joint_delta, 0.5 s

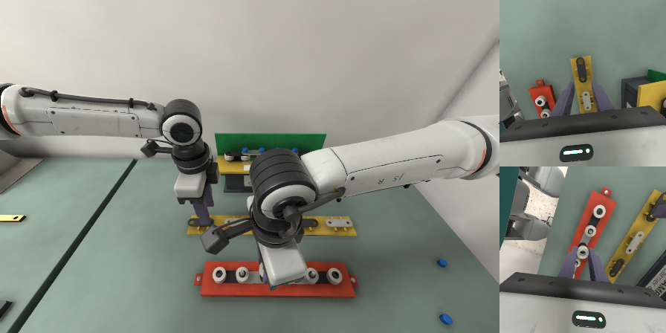R joints 97 15 -96 121 -87 84 -5, 293 -10 76, 0 0 -100, 94 35 0, 27. L joints 104 39 -108 111 97 -78 -14, 416 149 73, 0 0 -100, 100 10 0, 42. Torso joints 310. Base. Camera 153 9 485, 73 8 -68, 11 -99 0

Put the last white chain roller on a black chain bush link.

R489499487500483492502487 B500500500
